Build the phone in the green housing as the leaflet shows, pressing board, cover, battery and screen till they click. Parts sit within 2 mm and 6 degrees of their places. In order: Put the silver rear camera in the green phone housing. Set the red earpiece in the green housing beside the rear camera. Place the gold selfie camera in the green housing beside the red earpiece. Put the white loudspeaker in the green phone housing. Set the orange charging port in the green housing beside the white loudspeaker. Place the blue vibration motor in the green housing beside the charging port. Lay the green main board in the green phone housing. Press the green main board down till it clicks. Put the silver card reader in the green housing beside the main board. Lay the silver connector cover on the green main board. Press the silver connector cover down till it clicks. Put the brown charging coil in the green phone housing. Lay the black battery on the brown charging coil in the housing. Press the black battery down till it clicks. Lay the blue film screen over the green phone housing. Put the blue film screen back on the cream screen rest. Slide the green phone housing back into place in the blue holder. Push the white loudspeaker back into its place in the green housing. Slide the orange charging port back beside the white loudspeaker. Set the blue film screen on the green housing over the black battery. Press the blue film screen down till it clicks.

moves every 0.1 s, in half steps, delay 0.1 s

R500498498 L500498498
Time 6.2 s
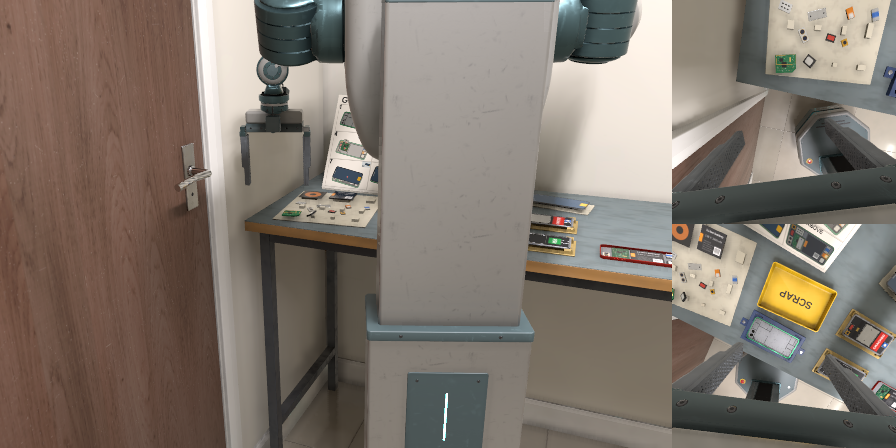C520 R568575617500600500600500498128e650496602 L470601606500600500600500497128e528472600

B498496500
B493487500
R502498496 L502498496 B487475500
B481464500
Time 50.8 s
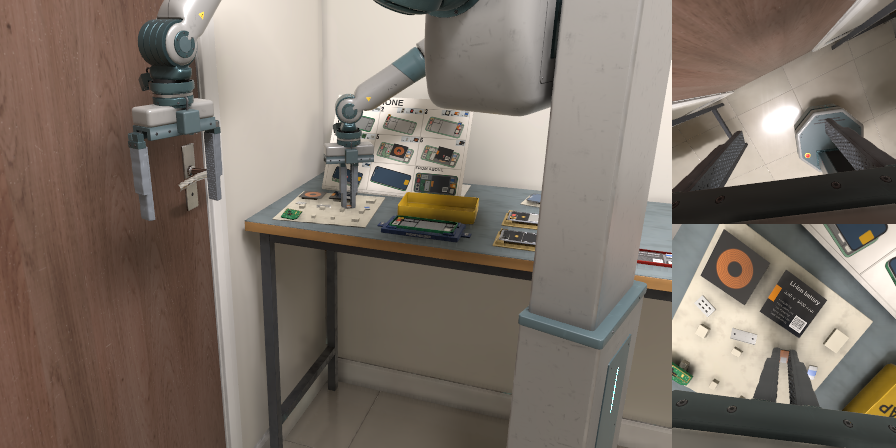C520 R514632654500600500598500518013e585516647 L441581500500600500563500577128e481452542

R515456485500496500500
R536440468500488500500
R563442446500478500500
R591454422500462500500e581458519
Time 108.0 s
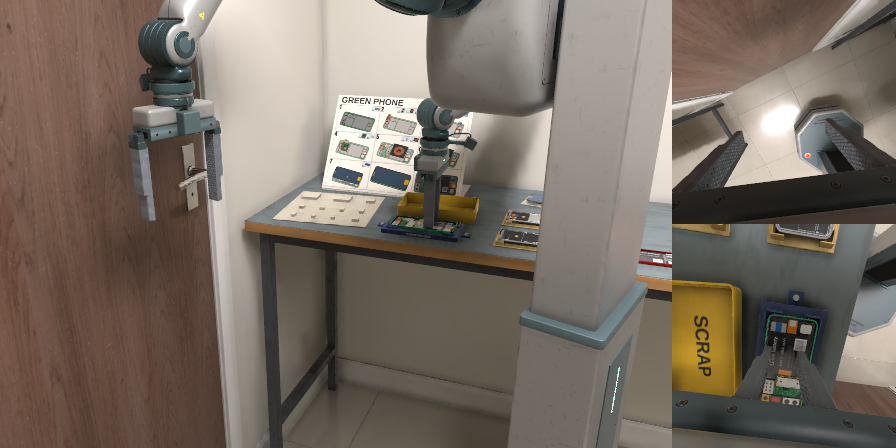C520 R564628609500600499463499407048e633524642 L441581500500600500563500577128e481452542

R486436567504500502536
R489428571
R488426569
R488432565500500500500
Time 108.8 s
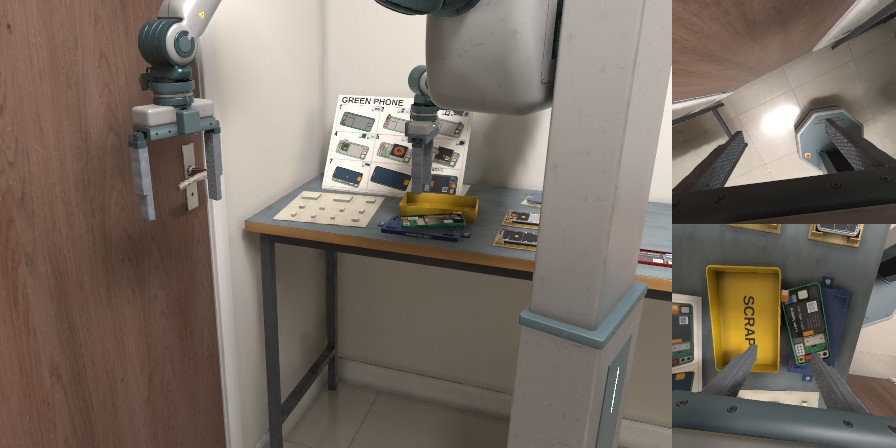C520 R559611630500600500463500407084e637512645 L441581500500600500563500577128e480452542

hold
hold
hold
hold
B499500496
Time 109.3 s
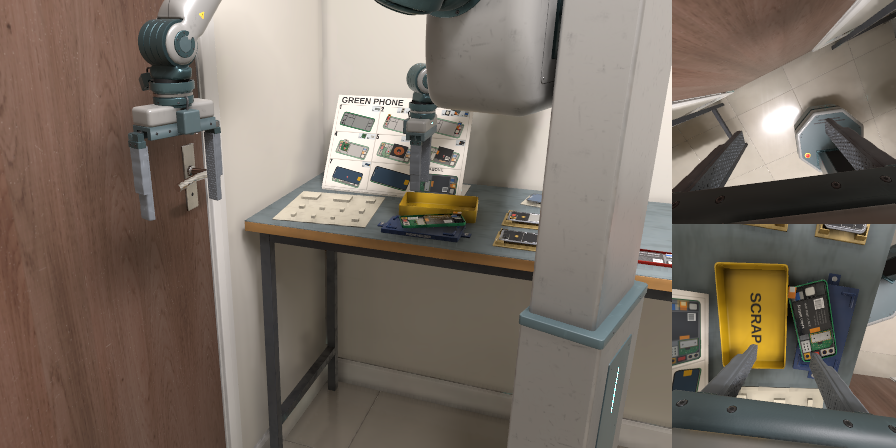C520 R559610632500600500463500407084e637511645 L441581500500600500563500577128e480452542

B495498486
B489496470
B483494455
R510498497 B478493443
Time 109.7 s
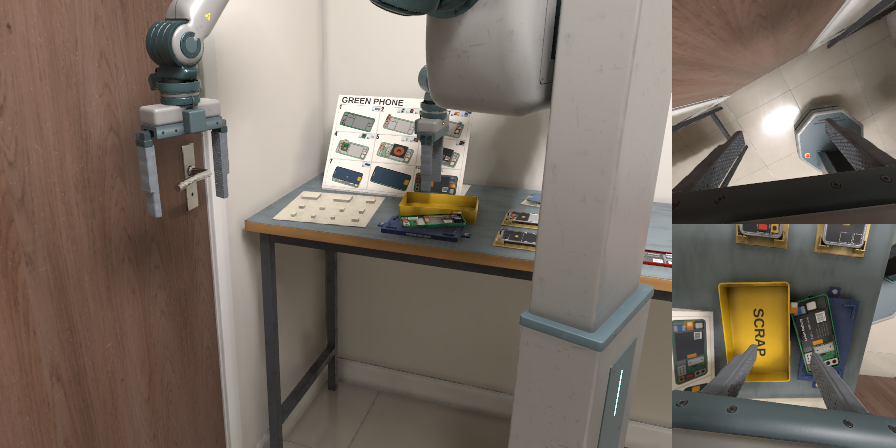C520 R570610632500600500457500410084e646511642 L444582507501600500568500573128e485452545

B475492435
B473492430
B473492429
B474493432
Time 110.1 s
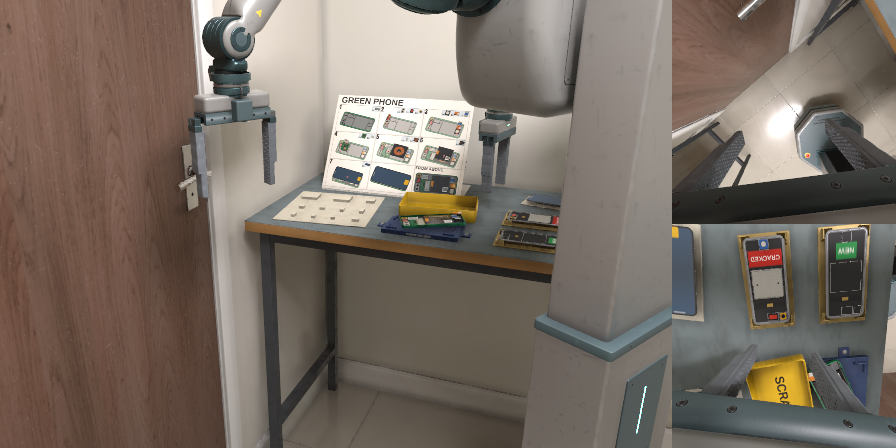C520 R611610626500600500440500420084e684511622 L462581529500600500581500559128e508452558

B477493439
B482494449
B487496463
B492498478
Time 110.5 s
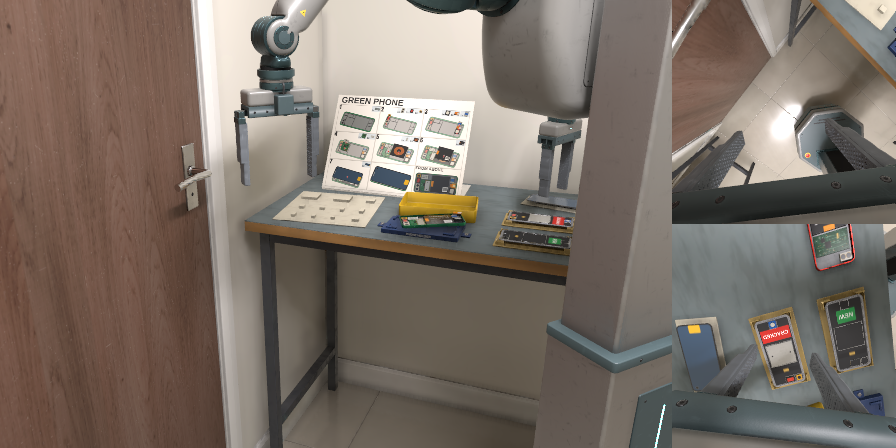C520 R642610615500600500427500431084e716512597 L480581544500600500590500544128e531452566

hold
hold
hold
hold
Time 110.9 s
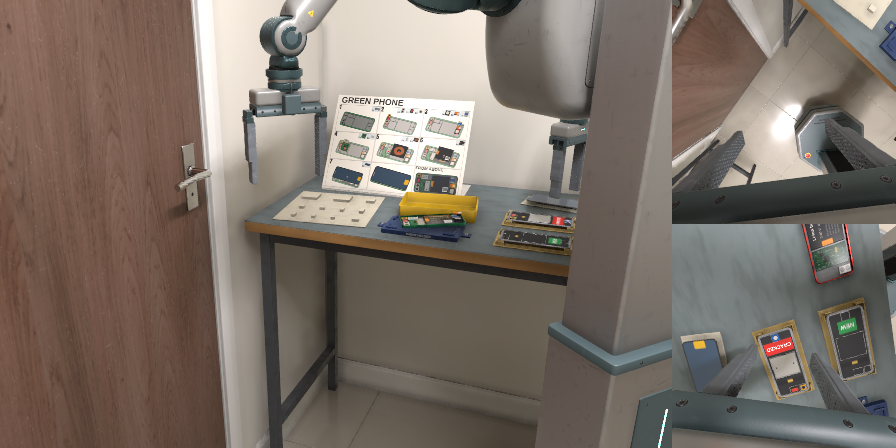C520 R646610613500600500426500433084e722512591 L481581547500600500591500542128e536452567

hold
hold
hold
hold
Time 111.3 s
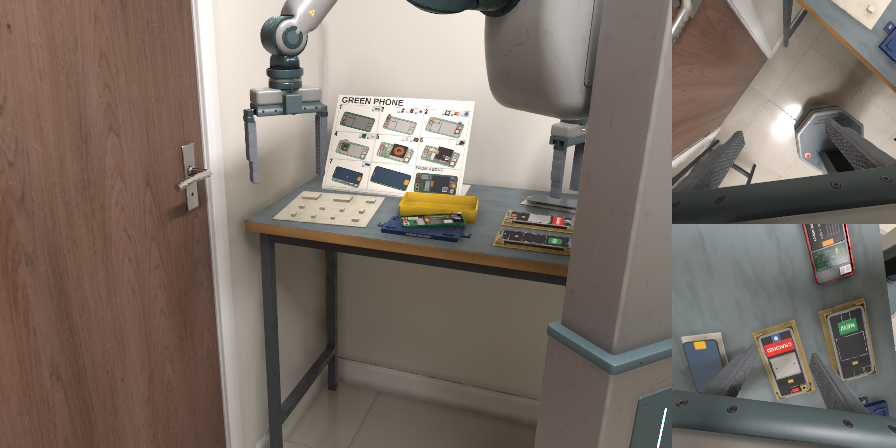C520 R646610613500600500426500433084e722511591 L482581547500600500591500542128e536452567

hold
R506500530500496500500
R518504565500492500500
R529512606500484500500
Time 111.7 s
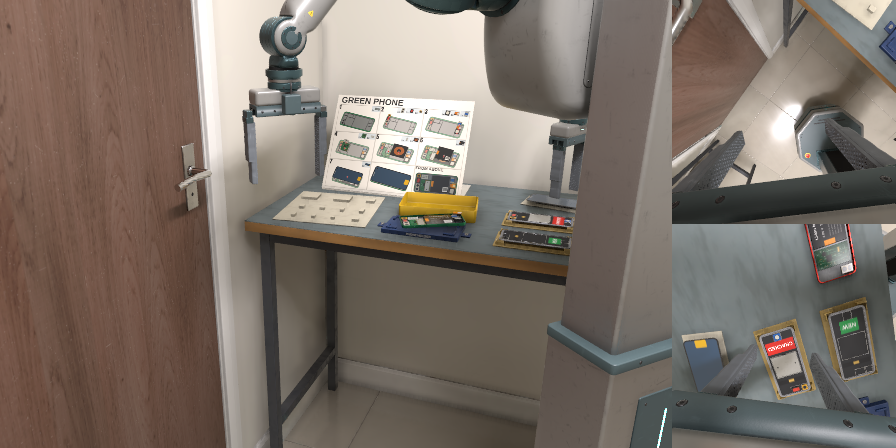C520 R647611616500600500427500432084e722511591 L481581547500600500591500542128e536452567

R535520632500476500500
R538528646500470500500
R538534648502466500500
R537538640502470500500
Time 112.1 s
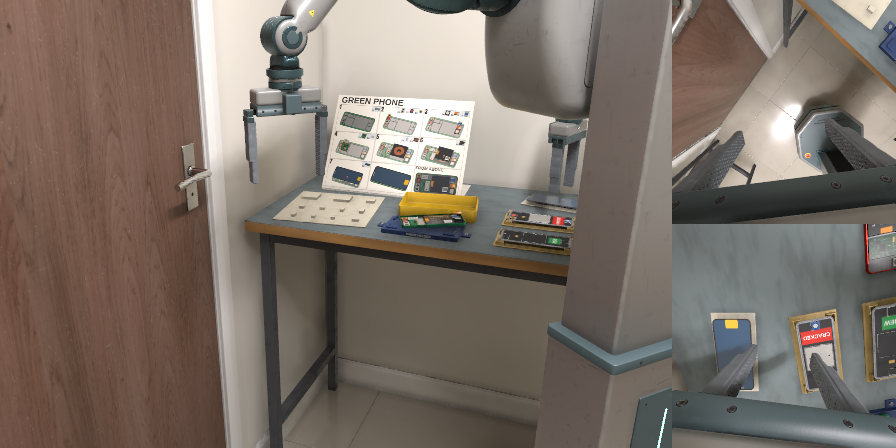C520 R652614636500600499436499423084e718512594 L482581547500600500591500542128e536452567

R534542624502478500500
R526546595502486500500 L500498496
R518546563
R510534531
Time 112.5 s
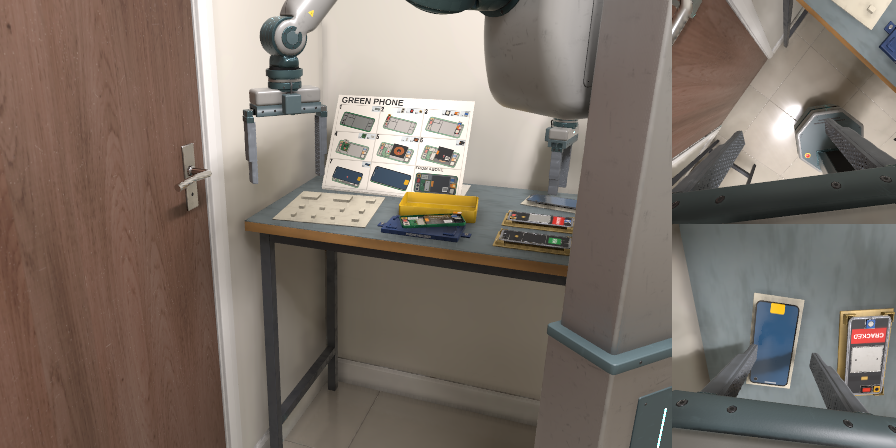C520 R657622656500600499446499416084e710516599 L482581547500600500591500542128e536452567

R503518514
hold
hold
hold
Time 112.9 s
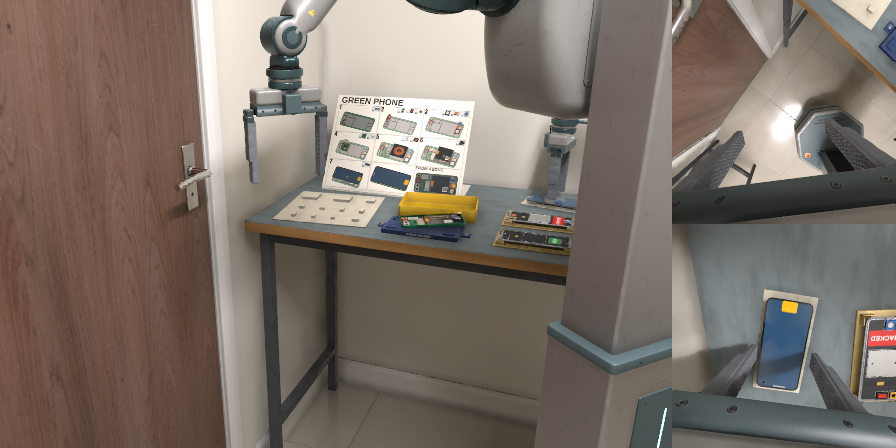C520 R658625659500600499446499416084e707519600 L482581547500600500591500542128e536452567

R506500496
R512502493502502498500
R514512493
R508522493
R502524496500500500500
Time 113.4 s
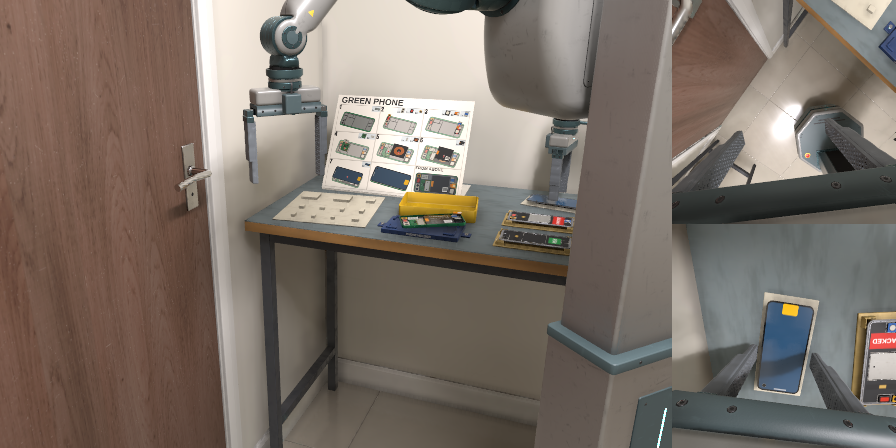C520 R659626659500600500446500416084e708519600 L482581547500600500591500542128e536452567

R498518498
R498508498
hold
hold
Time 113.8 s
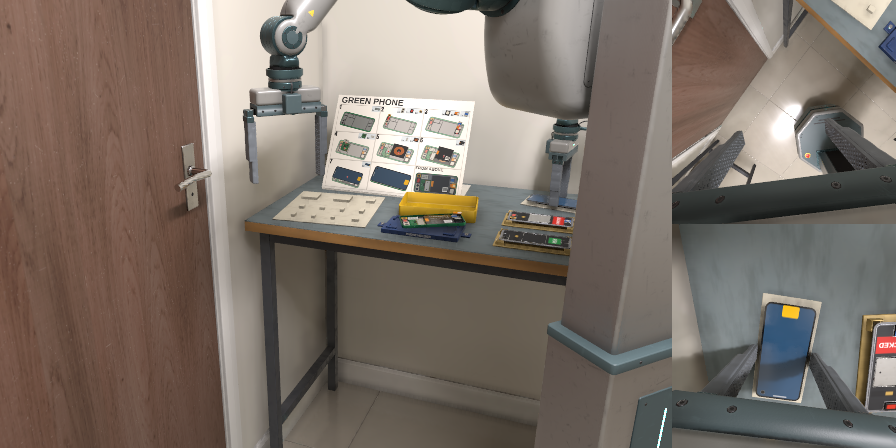C520 R659629658500600500446500416084e706521600 L482581547500600500591500542128e536452567

R500498496500500500488
Re494496504
R500498498
hold
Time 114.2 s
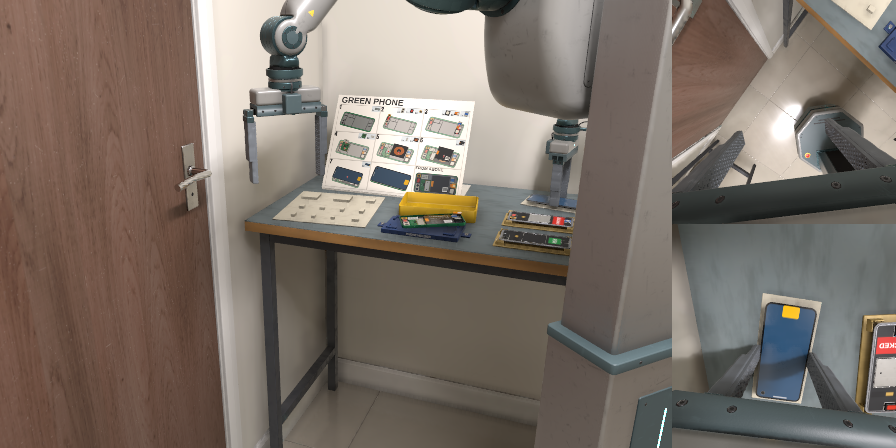C520 R659630658500600500446500416075e706521600 L482581547500600500591500542128e536452567

hold
hold
R494476494
R483454489
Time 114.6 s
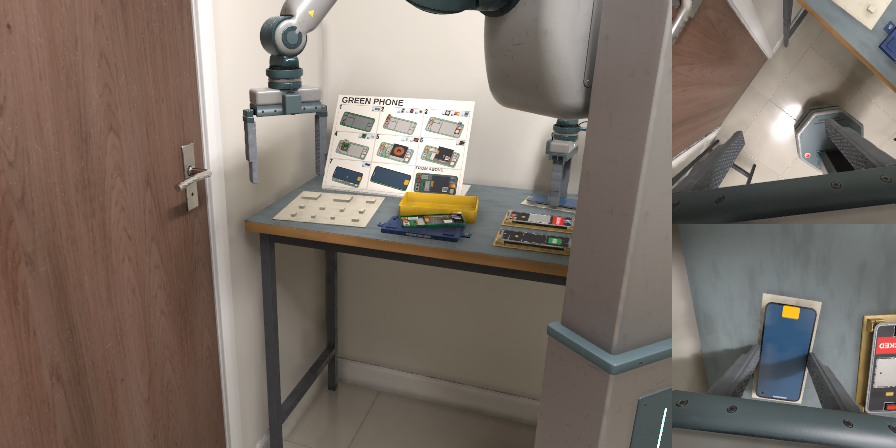C520 R659630658500600500446500416075e706520600 L482581547500600500591500542128e536452567

R456436475502498500500
R425432457500496500500
R390446439500494500500
R367462424498492500500
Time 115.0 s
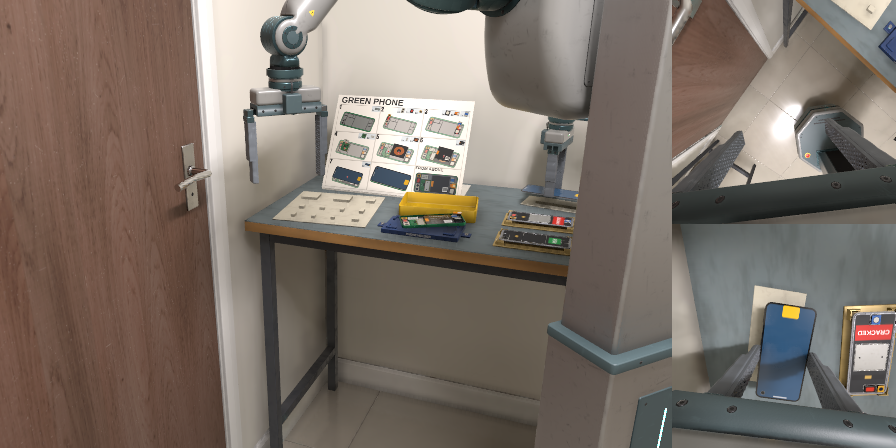C520 R652621654500600501447501415075e708517600 L482581547500600500591500542128e536452567

R350480418498490500500
R344490416500490500500e426524535
R344496414500490500500e416530536
R344496412500490500500e406530536
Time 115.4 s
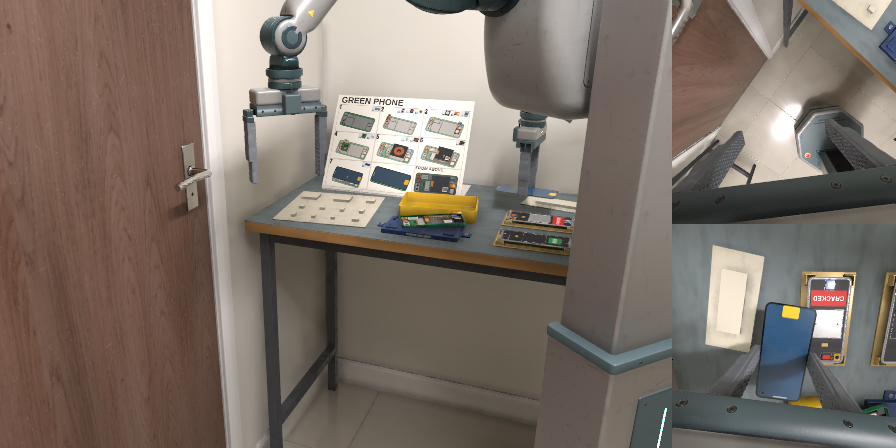C520 R629618642501600500451501413075e701519604 L482581547500600500591500542128e536452567

R344496412500490500500
R342496412500490502500
R344498414500490502500
R344498414498490502500
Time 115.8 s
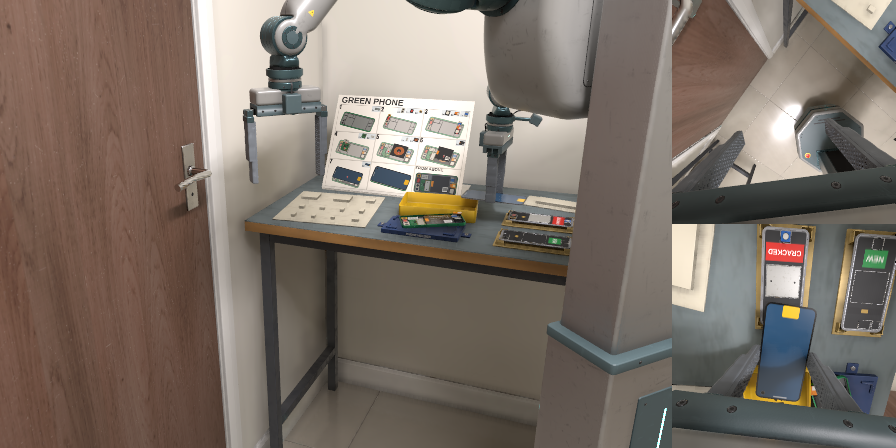C520 R604618628500600500456501410075e685524610 L482581547500600500591500542128e536452567

R348498416498490500500
R354498417500490500500e365530513
R373498428
R396500441502494502500
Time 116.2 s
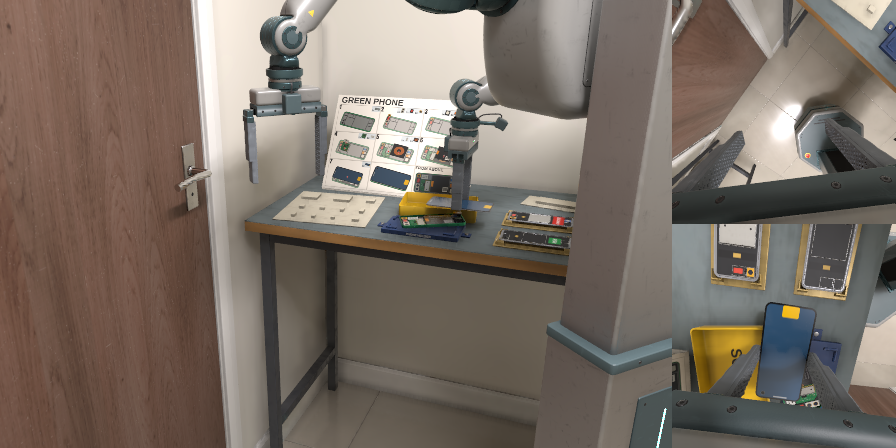C520 R580618615500600500461500408075e665530612 L482581547500600500591500542128e536452567

R421502455
R442502466
R465500478
hold
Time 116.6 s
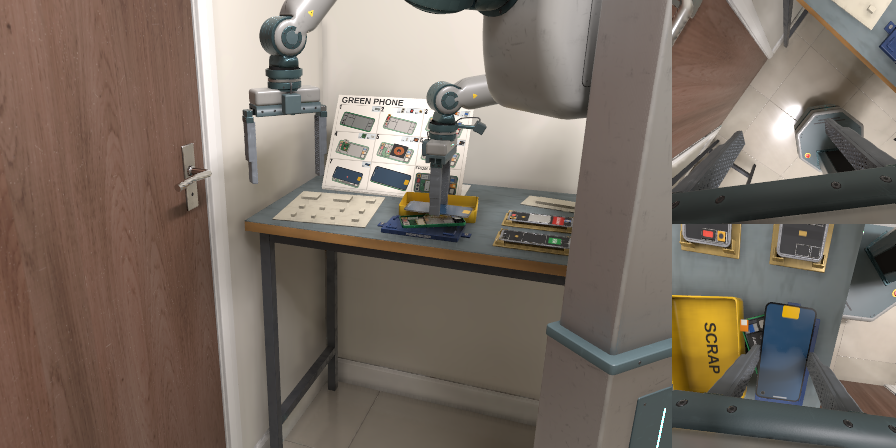C520 R567618608500600500463500407075e651533612 L482581547500600500591500542128e536452567

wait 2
R500498498
hold
R492504503
R479512511500498498500
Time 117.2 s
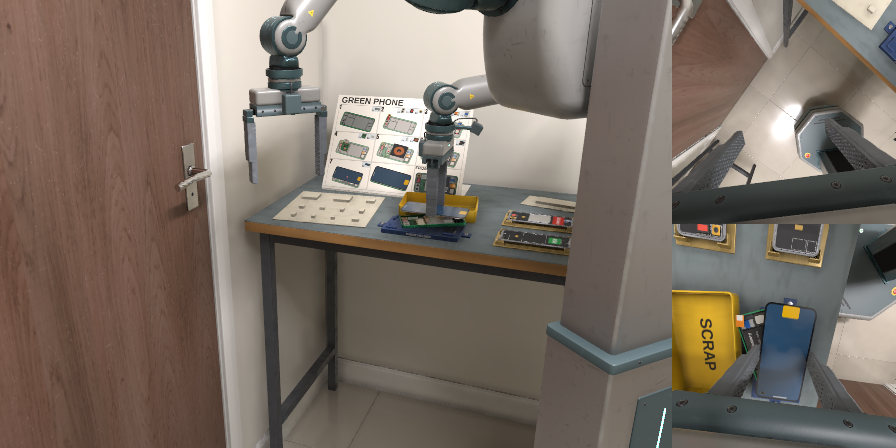C520 R566619607500600500463500407075e649534612 L482581547500600500591500542128e536452567

R463522520
R454528525
R454530525500498500500
R461532521
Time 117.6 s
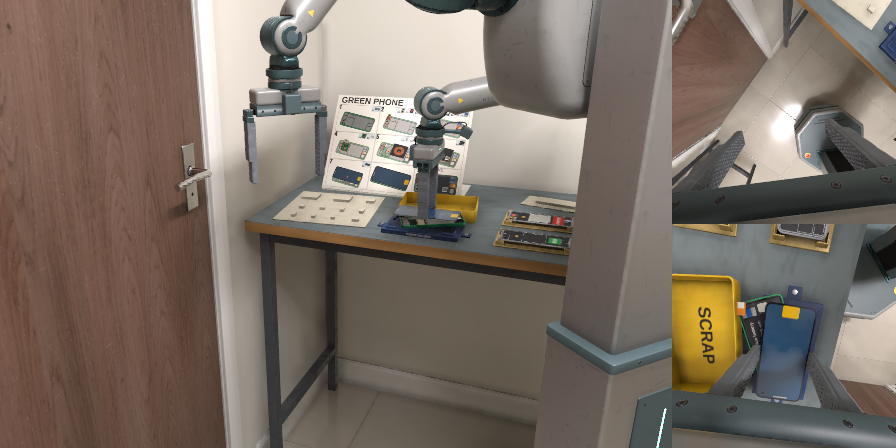C520 R560622611501600500464500407075e644535611 L482581547500600500591500542128e536452567

R475528514
hold
hold
hold
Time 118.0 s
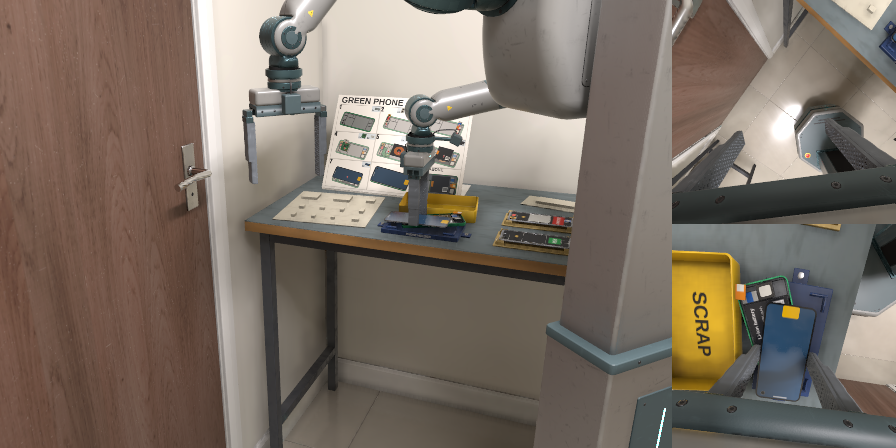C520 R556627613501600500464500407075e638537610 L481581547500600500591500542128e536452567

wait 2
R500502500
hold
R500504498
R500502498
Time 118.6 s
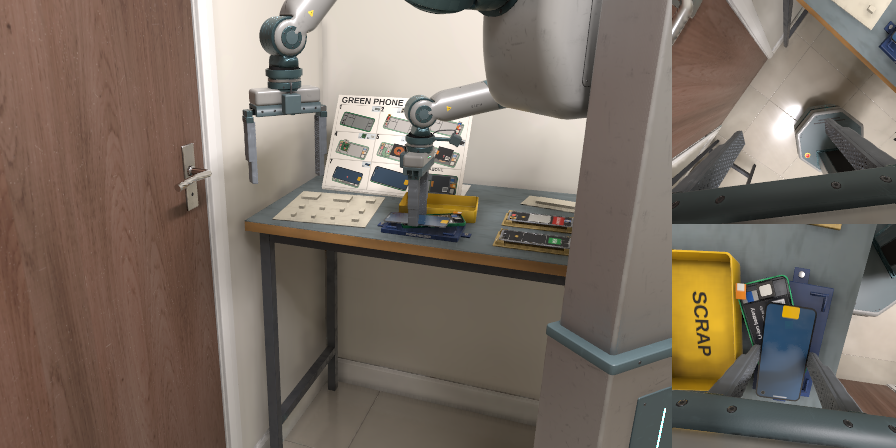C520 R556627613501600500464500407075e638537610 L481581547500600500591500542128e536452567

hold
hold
R500500498
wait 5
R500502498500500504500
hold
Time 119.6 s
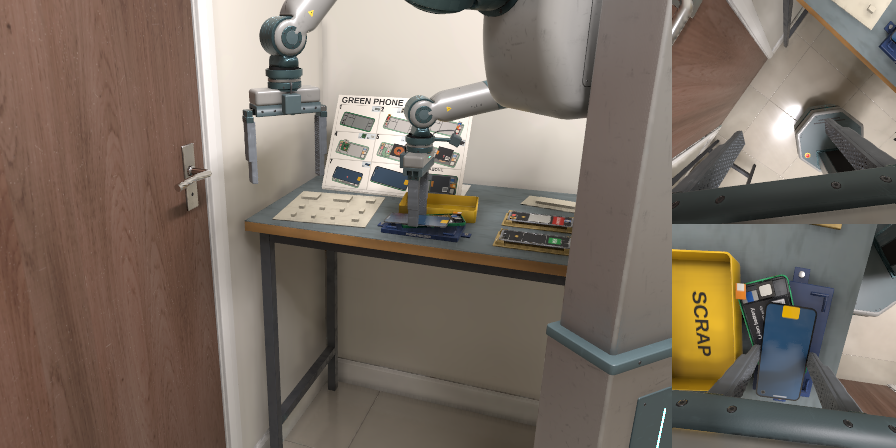C520 R556627613501600500464500407075e638537610 L482581547500600500591500542128e536452567

hold
hold
R502500498
hold
hold
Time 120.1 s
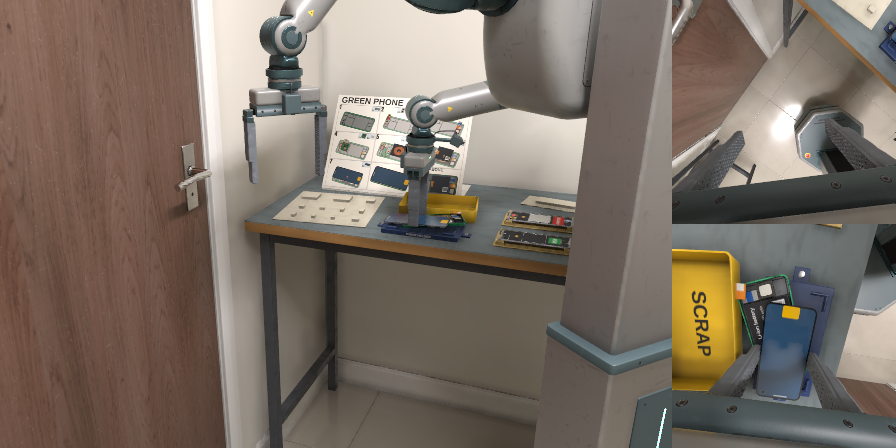C520 R556627613500600500464500407075e638537610 L482581547500600500591500542128e536452567

hold
hold
hold
R502502498
hold
hold
hold
R502502498500498500500
R502500498
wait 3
R502500498500500500510
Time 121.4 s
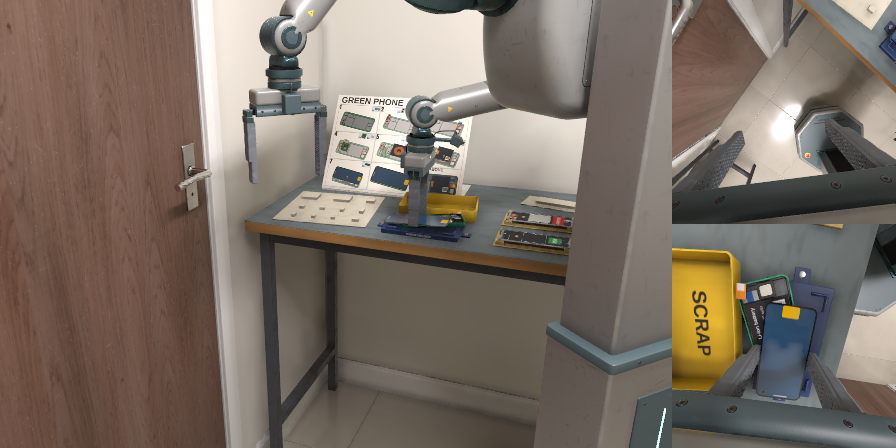C520 R556627613500600500465500406075e638537610 L482581547500600500591500542128e536452567

R502500498500500500508
hold
hold
hold
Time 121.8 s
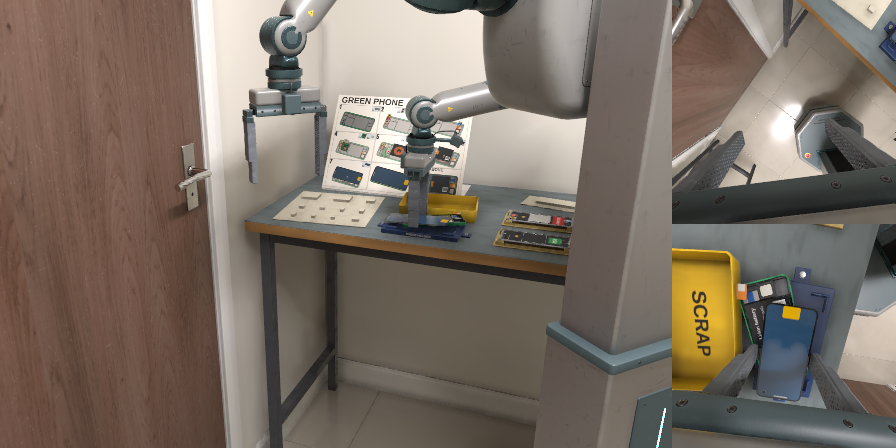C520 R556627613500600500465500406083e638537610 L481581547500600500591500542128e536452567

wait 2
R502496498
R502492498
hold
R500494498
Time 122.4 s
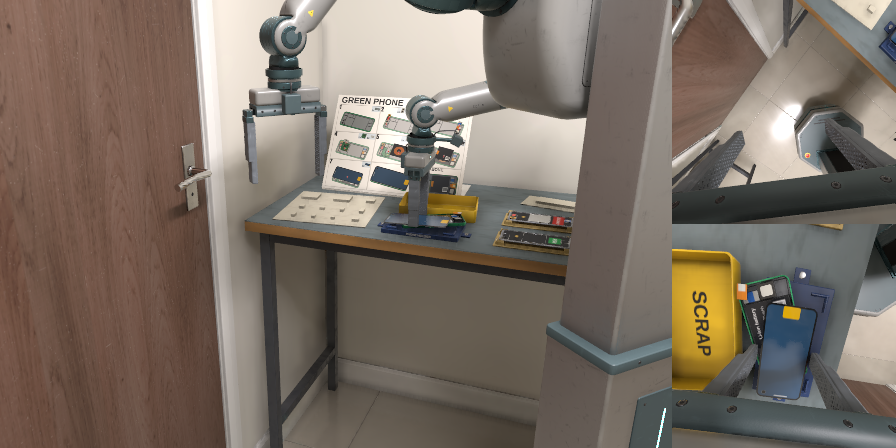C520 R556627613500600500465500406083e639537610 L481581547500600500591500542128e536452567

hold
R500498498500500500460
R500498498500500500460
R500498498500500500460
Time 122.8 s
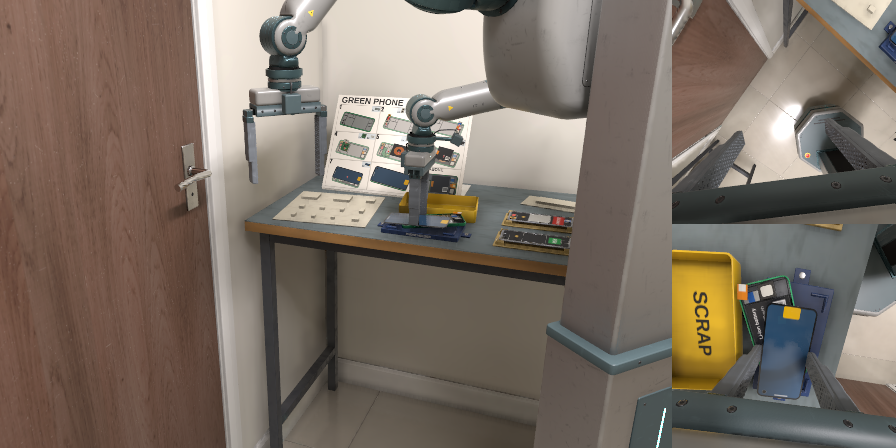C520 R556626613500600500465500406056e639537610 L482581547500600500591500542128e536452567

R502498498500500500460
R502498498500500500469
hold
hold
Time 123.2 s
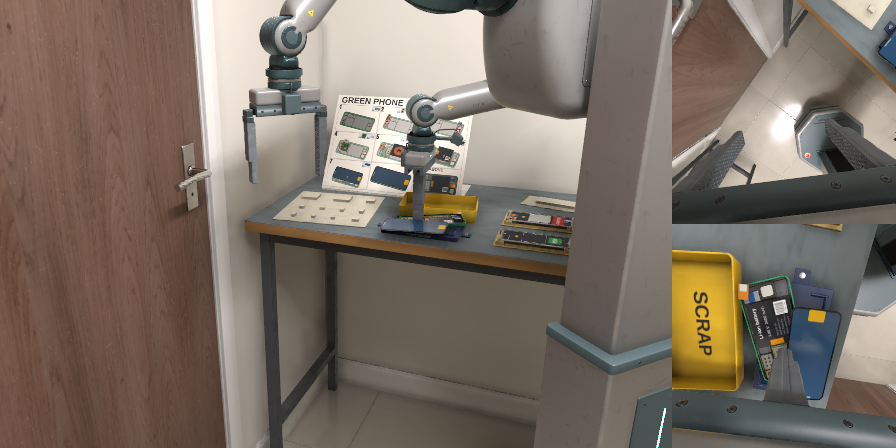C520 R556626613500600500465500406000e639537610 L482581547500600500591500542128e536452567

R500504498
R500506498
hold
hold
hold
